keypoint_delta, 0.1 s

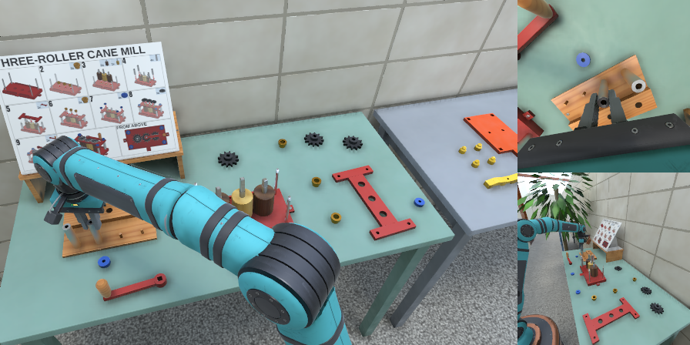R -395 784 562, 0 100 0, -100 0 0, 19. Camera 869, 3 72 69, 100 -4 0

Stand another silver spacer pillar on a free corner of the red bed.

R500488499481499500518499500
